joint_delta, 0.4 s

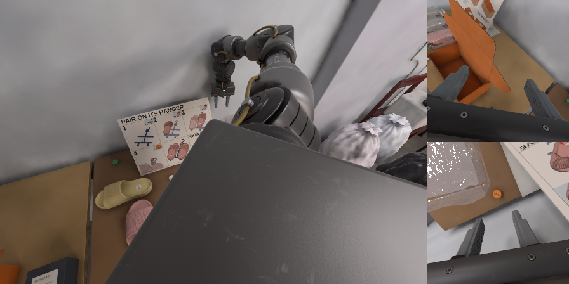R joints 42 83 -62 67 -69 3 132, 331 -730 1003, 1 1 -100, 85 53 1, 46. L joints 26 -5 5 117 -27 -88 -161, 642 216 1195, 82 -5 -58, -6 -100 0, 91. Torso joints 931. Base. Head -66 53. Camera 81 -69 1618, 25 -55 -80, -91 -41 0

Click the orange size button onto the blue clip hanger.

R475416421375602531483500 L499504495499500503505500 T501 B500500500
